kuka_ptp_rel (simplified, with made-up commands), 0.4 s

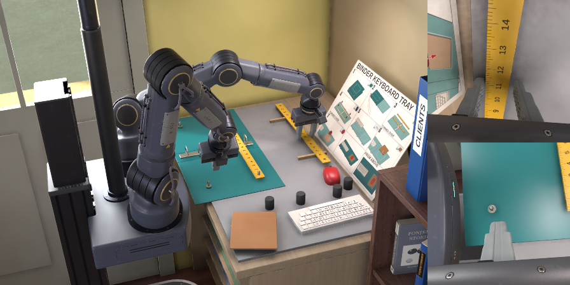R joints -37 13 -16 137 23 30 91, 274 -37 120, -1 47 -88, 100 0 -1, 0. L joints -18 73 -33 43 -2 71 -83, 660 181 31, 0 24 -97, -100 0 0, 39. Torso joints 479. Base. Camera -74 -1531 1111, 19 84 -51, 96 -26 -6

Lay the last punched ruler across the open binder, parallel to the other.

L: GRIP(24.3)
